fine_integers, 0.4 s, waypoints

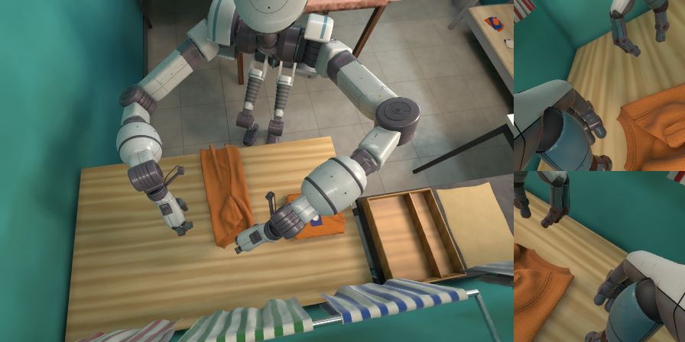R 883 -135 895, -8 10 -99, 86 50 -2, 42, tips 21 27 153, 29 89 155, 6 89 155. L 903 128 902, 0 0 -100, -69 72 0, 27, tips 21 -34 153, 30 -81 154, 6 -82 155. Base. Camera 952 137 1814, -33 -5 -94, -25 97 3
88339,-13530,89506,-15115,-26221,-713,4220,2143,2674,15295,2934,8949,15508,614,8918,15484,90345,12754,90173,-11700,29124,22,2669,2092,-3430,15296,2997,-8125,15438,615,-8152,15486,0,0,0

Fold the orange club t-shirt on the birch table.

90254,-10569,91601,-14947,-27636,198,4162,2170,2674,15315,2937,8951,15510,615,8938,15491,90347,12747,90129,-11700,29123,16,2800,2095,-3385,15298,3000,-8113,15436,618,-8158,15491,8,-17,2
